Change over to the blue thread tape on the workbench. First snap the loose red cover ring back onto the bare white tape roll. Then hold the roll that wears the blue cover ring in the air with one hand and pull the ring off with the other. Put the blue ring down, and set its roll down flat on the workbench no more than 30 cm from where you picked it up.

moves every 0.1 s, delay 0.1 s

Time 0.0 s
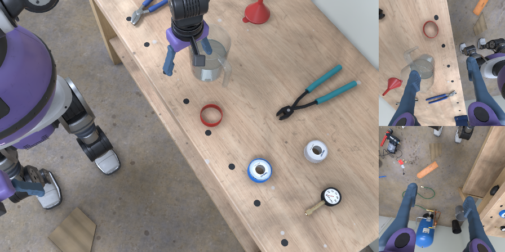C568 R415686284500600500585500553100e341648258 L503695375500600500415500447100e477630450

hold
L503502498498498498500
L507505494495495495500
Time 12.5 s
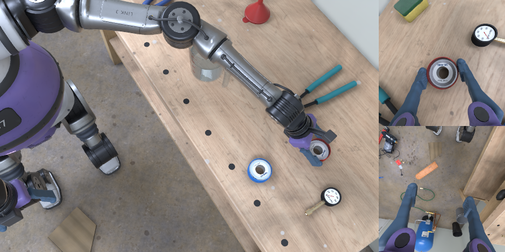C568 R415704284500600500585500553100e341665258 L595741331562575477464500407063e499682391

L501508500
L501508500
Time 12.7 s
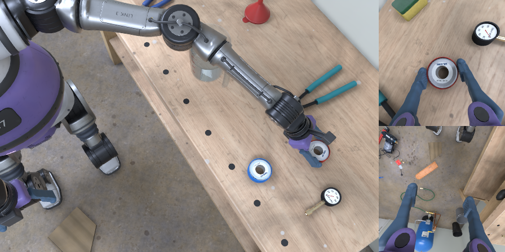C568 R415704284500600500585500553100e341665258 L596742331562575477464500407063e499683390

L501512500
L502515500
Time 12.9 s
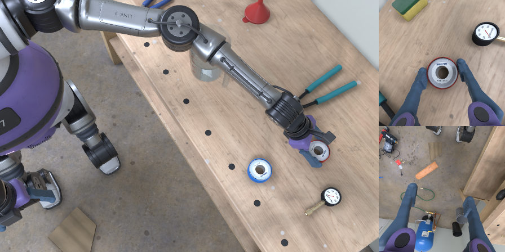C568 R415704284500600500585500553100e341665258 L596743331562575476464500407063e498683389

L502518500
L503519500
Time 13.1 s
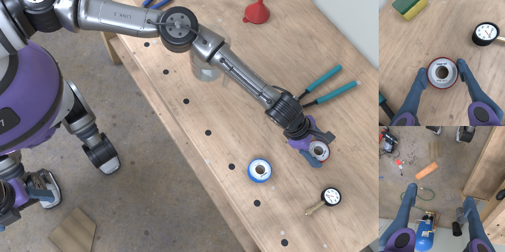C568 R415704284500600500585500553100e341665258 L596743331562575476464500407063e498684389

L502519500
hold
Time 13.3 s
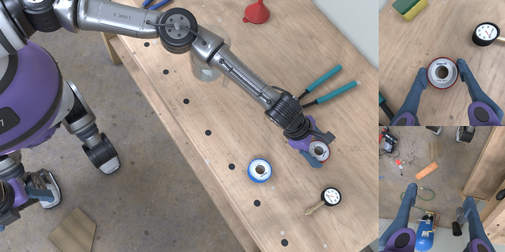C568 R414704284501600500585500553100e341665258 L596743331563574476465500406063e498684388

L502518500
L501514500
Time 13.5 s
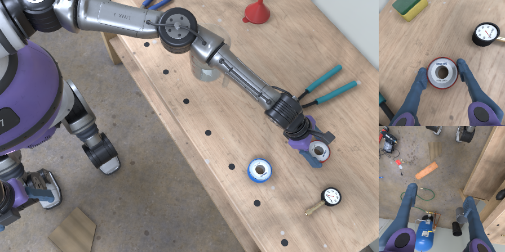C568 R414704284500600500585500553100e341665258 L596743331563574476465500406063e498684388

L500510500e500498500
L499505501e501495502
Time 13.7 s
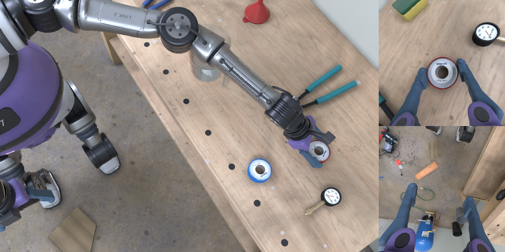C568 R415704284500600500585500553100e341665258 L596743331563574476465500407063e498683389

L499500501e500495503
L499497501
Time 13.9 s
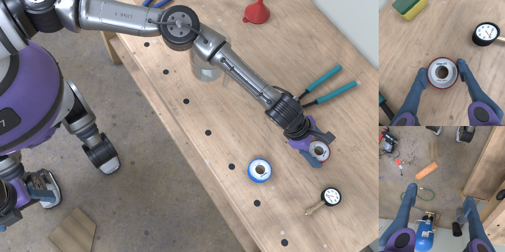C568 R415704284500600500585500553100e341665258 L596743331562575477464500407063e499683390

L499495501
L499495500
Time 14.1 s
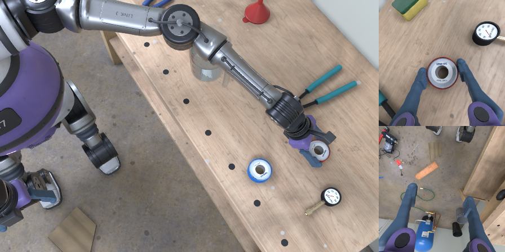C568 R415704284500600500585500553100e341665258 L596742331562575477464501407063e499681390

hold
hold
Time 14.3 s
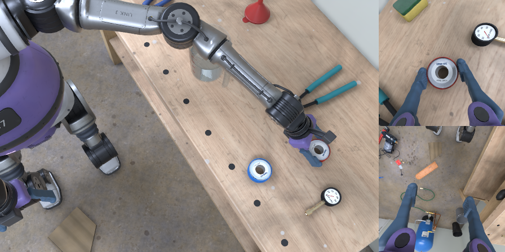C568 R415704284500600500585500553100e341665258 L595741331562575477464501407063e499681390

hold
L500502500
L500505500
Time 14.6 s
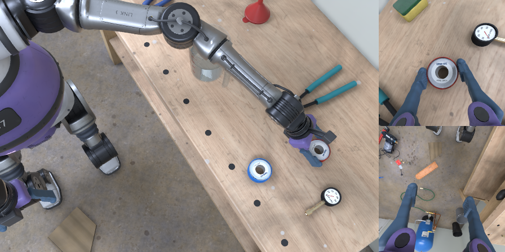C568 R415704284500600500585500553100e341665258 L595742331562575477464501407063e499681390

L500505500
L500504500500500500519
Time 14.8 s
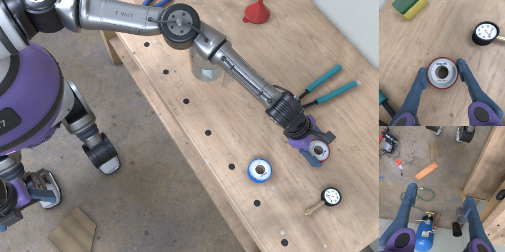C568 R415704284500600500585500553100e341665258 L595743331562575477464501407063e499682390

hold
hold
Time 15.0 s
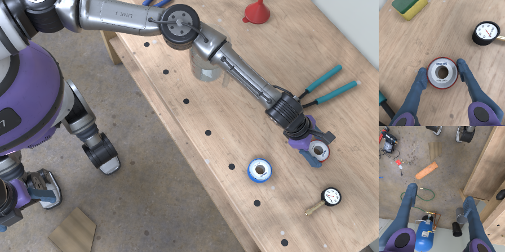C568 R415704284500600500585500553100e341665258 L596743331562575477464500407063e499682390

hold
hold
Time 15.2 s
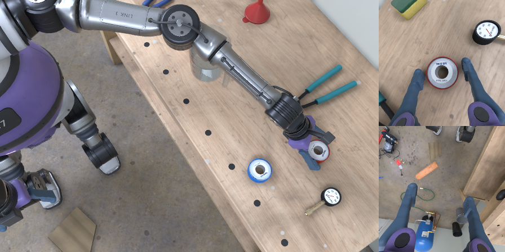C568 R415704284500600500585500553100e341665258 L595743331562575477464501407082e499682390

hold
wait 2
R504502501504503500500 L500492500
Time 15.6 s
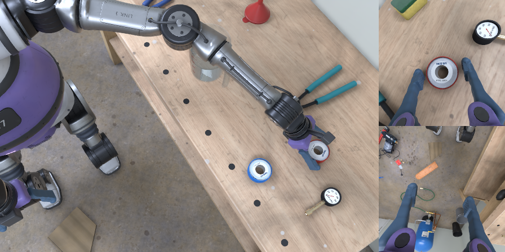C568 R415704284500600500585500553100e341665258 L595743331562575477464501407082e499682390

R509505502510506499495 L498483499500501501500
R513508503515508499500 L489474496501502503500
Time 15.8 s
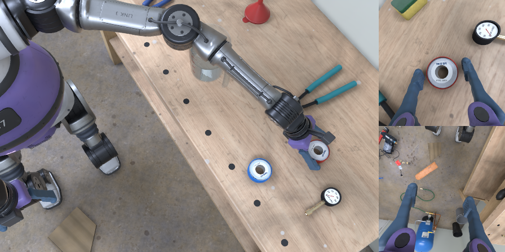C568 R417704284500600504586498550100e342667258 L595741331561576477464500407082e499680391

R516509503519511499492 L478471493503503505500
R518509504521513498500 L464480488505505509500
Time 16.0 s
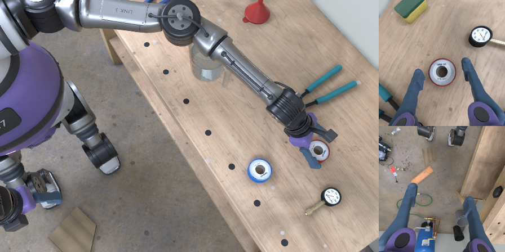C568 R420706285501599517590491544095e343671258 L592735330559577477462501407082e499676395

R518509503522513498496 L454494485506507512503e499485510
R518508503522512498500 L449501483506508513500e500488505
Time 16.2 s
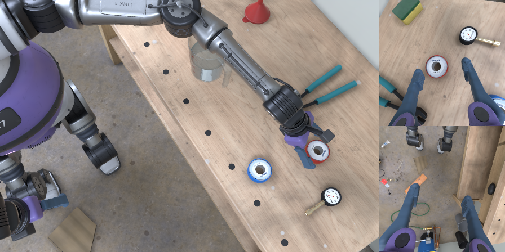C568 R424708286505594533593484532088e344677259 L583731327552582477458501409082e499673397

R517508504522513498500 L449504483507508513500e499493501
R517507504521513498500 L451504484507507513500e499495496
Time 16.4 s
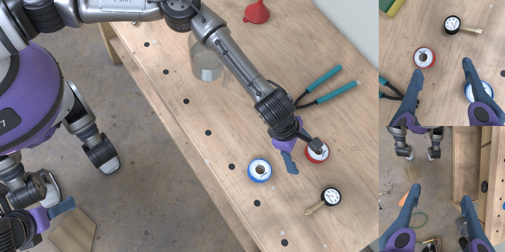C568 R428710287510587548596478520088e344682259 L572732324543588478453501412085e499671398

R517507502521513498495 L455504485506507512500e499497495
R517507503522513498500 L465503488504506509500e499496496
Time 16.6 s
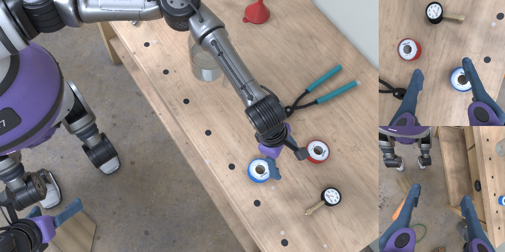C568 R432711287516578560597475507084e345687260 L562732320534592481448501414085e499670397

R517507503522513498497 L477502493503503506500e499498497
R517507502521513498500 L489501497
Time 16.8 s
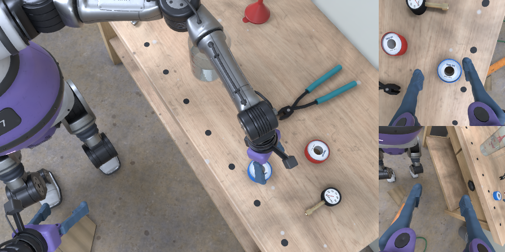C568 R435713288524567570596474493080e344693261 L555733318528594482445501417085e499670396

R517507502521513499496 L496501499501501502500
R518506502522513499500
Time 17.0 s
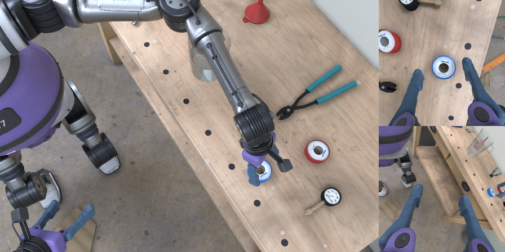C568 R438714288530558576595474482080e344696261 L553733318527595483445501417085e499670396

R518506501522513498497
R518507501522513498500
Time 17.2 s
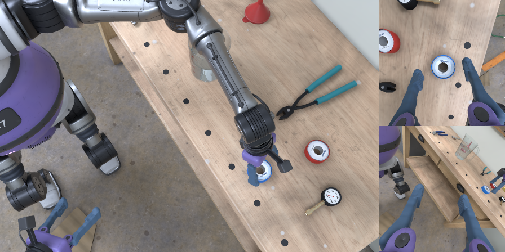C568 R443716289540541582592479466073e344705264 L553733318526595483444500417085e499670395

R519507501522513498497
R519507501521513498500
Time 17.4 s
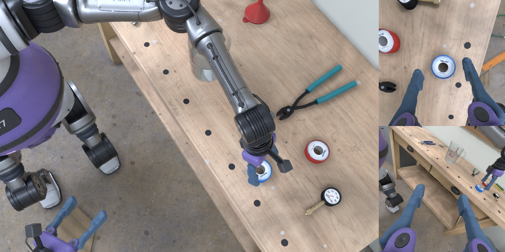C568 R446717289546530583589483457073e344708265 L553733318526595483444500417085e499670395

R518507501520512498500
R515506500516510499500
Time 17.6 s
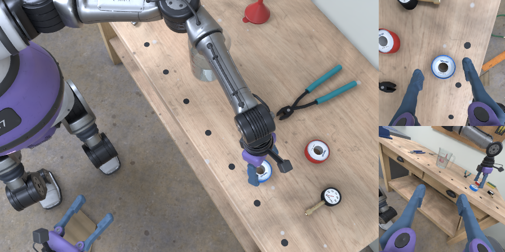C568 R451719289557512581582492444070e344717270 L553733318526595483444500417085e499670395

R511505500512508499500
R506502500
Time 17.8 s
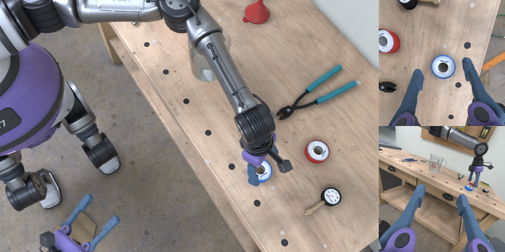C568 R455720289562503578578498438070e344720273 L553733318526595483444500417085e499670395

R502501500502501500497
hold
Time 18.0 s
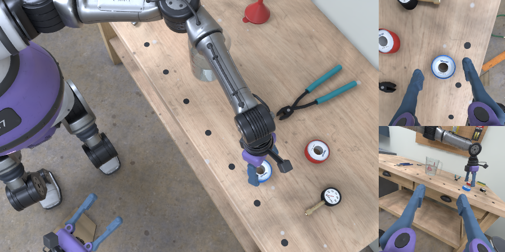C568 R455720289564500577577500436070e345721273 L553733318526595483444500417085e499670395

hold
hold
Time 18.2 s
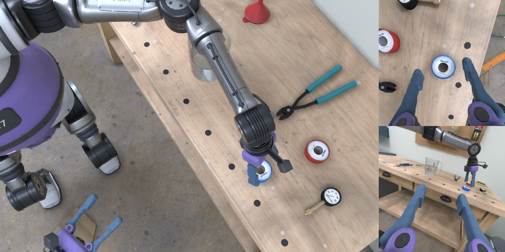C568 R456720289564500577577500436067e345721273 L553733318526595483444500417085e499670395

hold
L500505500
L500511500499499500500
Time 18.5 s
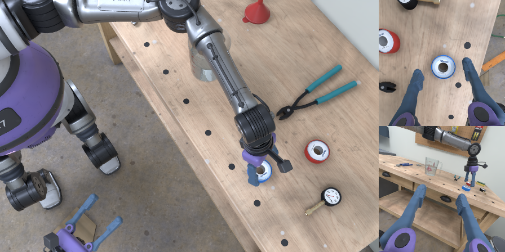C568 R455720289564500577577500436067e345721273 L553733318526595483444500417085e499670395

R500500500 L500517500
L500520500
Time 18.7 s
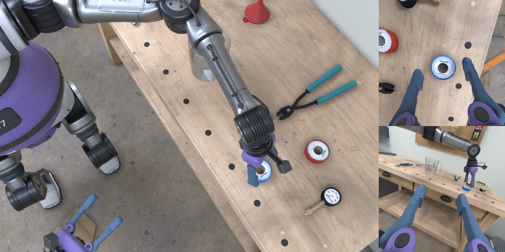C568 R455720289564500577577500436067e345721273 L553736317526595483445500417085e499672395

L500518500
L499513500
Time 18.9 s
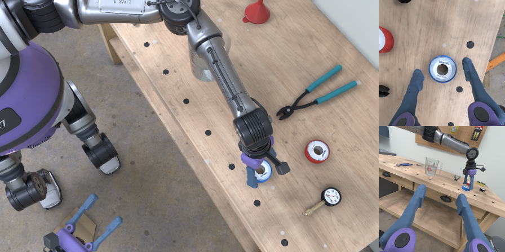C568 R455720289564500577577500436067e345721273 L553740318526595483445500417085e499673395

L499506500
hold
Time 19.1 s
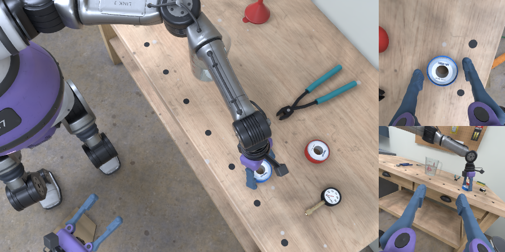C568 R455720289564500577577500436067e345721273 L553743318526595483445500417085e499674395

hold
L500500500500500500465
hold
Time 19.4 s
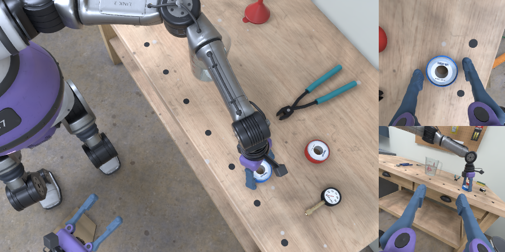C568 R455720289564500577577500436067e345721273 L553743318526595483445500417085e499674395

hold
hold
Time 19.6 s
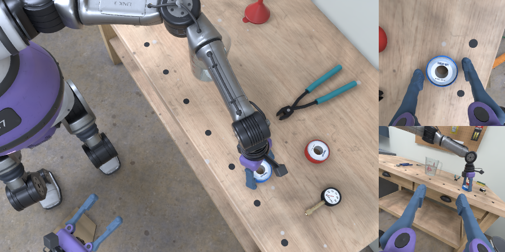C568 R455720289564500577577500436067e345721273 L553743318526595483445500417064e499674395

hold
hold
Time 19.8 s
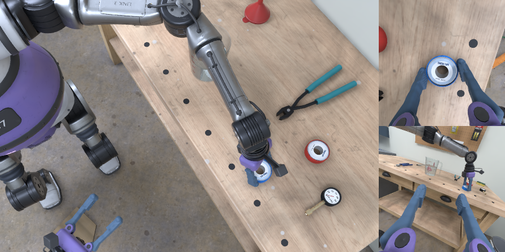C568 R455720289564500577577500436067e345721273 L553743318526595483445500417063e499674395

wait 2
R501500501 L500492500
R503500503 L500482500
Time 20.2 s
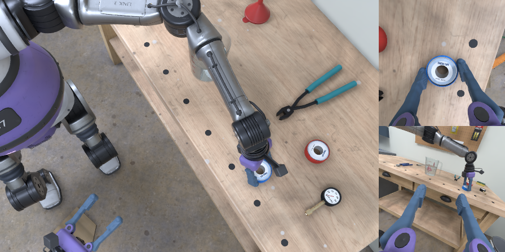C568 R455720289564500577577500436067e345721273 L553743318526595483445500417063e499674395

R504500505 L500468500e499485503
R505500507 L500458500
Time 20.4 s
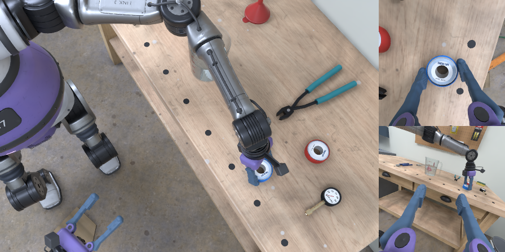C568 R456720290564500577577500436067e345721273 L553740318526595483445500417063e499673395

R507501509 L499451500
R509501511 L496449501
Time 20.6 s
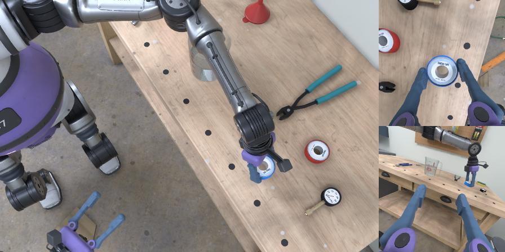C568 R457720291564500577577500436067e346721274 L553730317526595482445500417063e499669396

R510501513 L487451500
R511500514 L477456498
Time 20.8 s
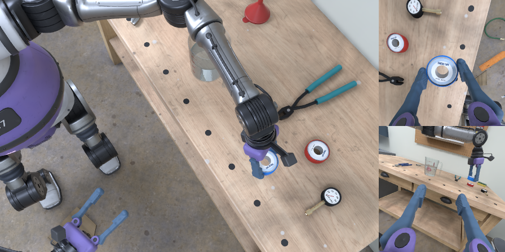C568 R459721293564500577577500436067e348721275 L552719318526595482445500417063e499665397

R512500515 L464467496e497484510
R513500515 L455479495
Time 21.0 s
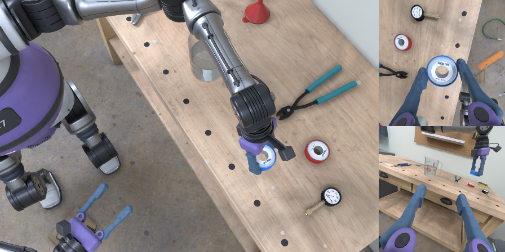C568 R462721297564500577577500436067e351721277 L545707317526595482445500417063e498660400

R513500515 L450490495
R513500515 L448497495500501501500
